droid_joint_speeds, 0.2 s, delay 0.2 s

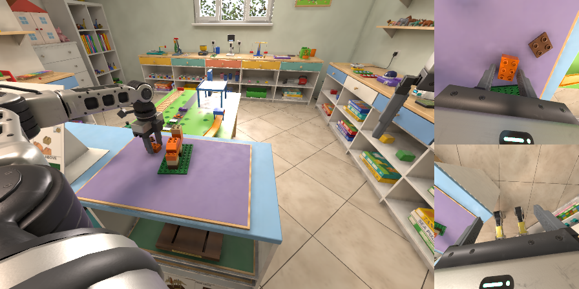R joints 121 17 -98 75 -61 98 -121, 463 -55 262, 0 0 -100, 0 -100 0, 110. L joints 85 92 -92 87 91 -83 106, 344 566 27, 0 0 -100, 93 36 0, 46. Torso joints 297. Base. Head 40 36. Camera 107 57 406, 62 52 -59, 65 -76 0

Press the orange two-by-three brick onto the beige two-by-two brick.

[0.00, 0.00, 0.00, 0.00, 0.00, 0.00, 0.00, 0.00, 0.00, 0.00, 0.00, 0.01, 0.00, 0.00, -0.01, 1.00, 0.000, 0.000, 0.000, 0.00, 0.00, 0.00]
